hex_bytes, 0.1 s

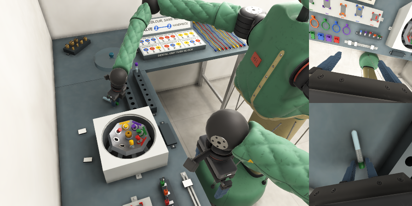R -202 929 883, -19 98 10, 50 0 87, 29. L 161 597 294, 0 100 0, -31 0 95, 110. Base. Camera 947, 1 73 69, 100 -2 0

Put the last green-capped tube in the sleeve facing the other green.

7FA8007FA800816800BC2800800800800800800000800800800
